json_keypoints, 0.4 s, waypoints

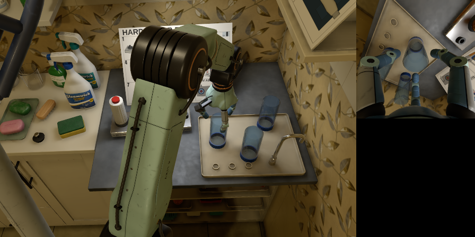R 464 -39 138, 0 -1 -100, 86 50 0, 72, tips 0 -44 147, 38 22 147, -38 21 147. Base. Camera -166 -179 910, 58 27 -77, 37 -93 -4
{"arm": {"points": [464.3, -38.0, 257.8, 424.5, -61.7, 138.0, 503.8, -15.6, 137.6], "thumb": [0.0, -44.1, 146.6], "index": [37.9, 21.9, 147.1], "middle": [-38.1, 21.5, 146.6]}, "base": [0.0, 0.0, 0.000]}

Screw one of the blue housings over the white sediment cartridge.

{"arm": {"points": [464.0, -37.6, 252.3, 428.7, -58.9, 132.4, 499.6, -17.7, 132.2], "thumb": [0.0, -39.1, 146.6], "index": [32.9, 18.9, 147.1], "middle": [-33.1, 19.5, 146.6]}}
